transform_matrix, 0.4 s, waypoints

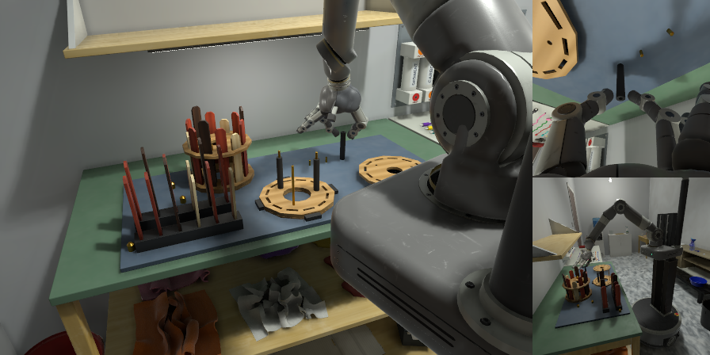R 656 -341 104, 23 -33 -91, 86 50 3, 24, tips 0 -26 175, 30 125 157, 0 22 178, -30 121 161. Base. Camera -137 426 521, 76 -46 -46, -55 -84 -6
matrix: -0.449 0.864 0.228 0.656 0.797 0.503 -0.334 -0.341 -0.403 0.032 -0.914 0.104; gripper: 0.024; thumb: 0.000 -0.026 0.175; index: 0.030 0.125 0.157; middle: 0.000 0.022 0.178; ring: -0.030 0.121 0.161
base: 0.000 0.000 0.000

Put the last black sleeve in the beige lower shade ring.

matrix: -0.448 0.864 0.229 0.656 0.797 0.502 -0.334 -0.340 -0.404 0.033 -0.914 0.098; gripper: 0.011; thumb: 0.000 -0.019 0.176; middle: 0.000 0.014 0.178; ring: -0.030 0.125 0.156
